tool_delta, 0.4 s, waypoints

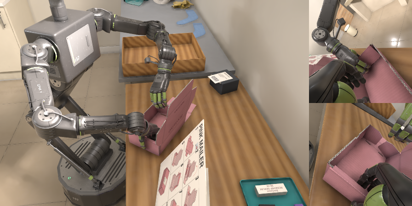R -59 827 760, -3 100 -6, 46 7 89, 33, tips 15 23 124, 21 70 125, 4 71 125, -13 70 121, -28 73 109. L 6 723 902, 18 97 -15, 53 3 85, 28, tips 14 -25 124, 23 -67 127, 4 -68 125, -13 -69 122, -28 -68 109. Base. Camera 1639, -2 62 78, 100 3 0

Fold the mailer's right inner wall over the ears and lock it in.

R500500501500499500482t501506500i500497500m500498500r500495500l500495500 L463561528505483493502t501500501i498498499m500499500r500499500l500497499 B500500500
